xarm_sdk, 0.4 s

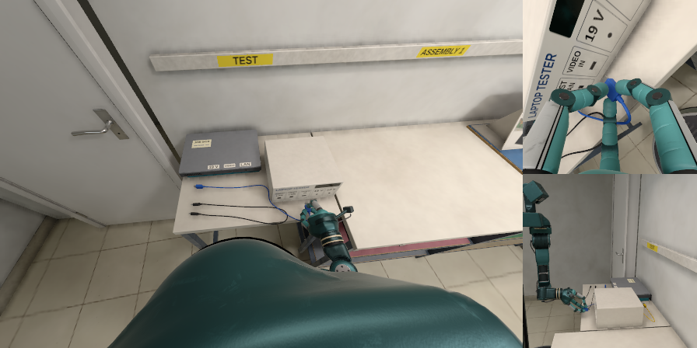R 299 -272 855, 75 -12 -66, -65 10 -75, 14, tips 0 -11 153, 15 9 154, -15 8 154. Base. Head -17 55. Camera 99 -21 1467, 55 -17 -82, -30 -96 0
arm.set_servo_cartesian([298.9, -272.5, 855.4, -131.0, -0.1, -98.8])
arm.set_gripper_position(78)
arm.move_thumb(0.0, -11.2, 152.7)
arm.move_index(14.8, 8.5, 154.3)
arm.move_middle(-14.7, 8.5, 154.4)
base.move(0.0, 0.0, 0.0)
head.move(-17.2, 55.0)

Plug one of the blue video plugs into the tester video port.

arm.set_servo_cartesian([312.2, -274.6, 855.9, -131.5, -0.1, -99.4])
arm.set_gripper_position(125)
arm.move_thumb(0.0, -11.4, 152.8)
arm.move_index(-20.1, -11.4, 127.1)
arm.move_middle(20.3, -11.5, 127.0)
base.move(-0.3, 0.0, 0.0)
head.move(-17.0, 54.9)
